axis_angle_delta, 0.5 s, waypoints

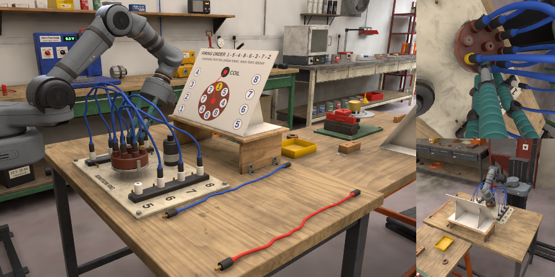R 431 -97 125, -56 -12 -82, -79 -23 57, 26. Base. Camera -45 -1110 446, 58 76 -29, 79 -61 -1

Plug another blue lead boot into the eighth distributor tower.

position: 2.3 0.4 3.5; rotation: -0.25 -0.95 -0.20 0.2; gripper: 3.6
